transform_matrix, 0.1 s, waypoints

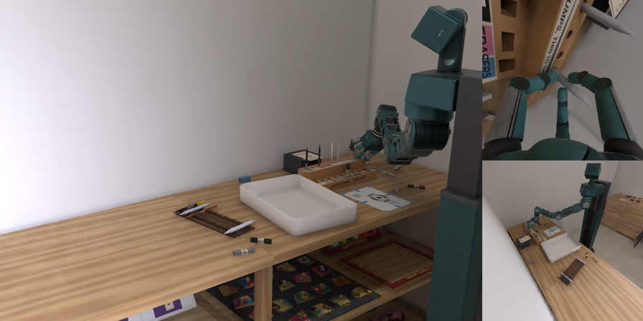R 678 -357 103, 83 -9 -55, 54 -7 84, 23, tips 0 -20 153, 17 10 153, -17 10 153. Base. Camera -879 1284 747, 79 -54 -30, -56 -83 0
matrix: 0.118 0.544 0.830 0.678 0.993 -0.074 -0.092 -0.357 0.011 0.836 -0.549 0.103; gripper: 0.023; thumb: 0.000 -0.020 0.153; index: 0.017 0.010 0.153; middle: -0.017 0.010 0.153
base: 0.000 0.000 0.000

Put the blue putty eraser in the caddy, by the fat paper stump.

matrix: -0.008 0.516 0.856 0.656 0.982 0.164 -0.090 -0.355 -0.187 0.841 -0.508 0.158; gripper: 0.050; thumb: 0.000 -0.036 0.153; index: 0.031 0.018 0.153; middle: -0.031 0.018 0.153
